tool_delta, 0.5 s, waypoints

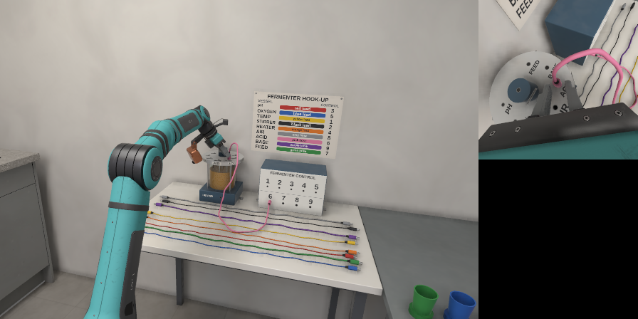R -45 403 1376, 55 79 27, 44 0 -90, 27. Camera 652, 1 30 95, 100 -4 0

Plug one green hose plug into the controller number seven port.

R471553461497506538500
